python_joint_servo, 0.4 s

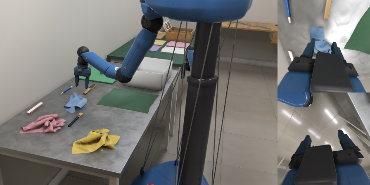R joints 36 -5 116 0 -110 -126, 334 -399 849, 0 0 -100, 100 0 0, 94. L joints 20 21 91 -2 -107 -72, 538 390 895, 6 5 -100, -78 -62 -8, 57. Torso joints 696. Base. Camera -1098 1247 1612, 72 -58 -38, -62 -78 4
right.servo_j([0.628, -0.096, 2.023, 0.003, -1.927, -2.198])
right.gripper.move(0.094)
left.servo_j([0.353, 0.366, 1.582, -0.027, -1.872, -1.264])
left.gripper.move(0.057)
torso.move(0.696)
base.move(0.000, 0.000, 0.000)

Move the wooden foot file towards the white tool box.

right.servo_j([0.656, -0.105, 2.025, 0.003, -1.920, -2.226])
left.servo_j([0.198, 0.495, 1.315, -0.014, -1.777, -1.118])
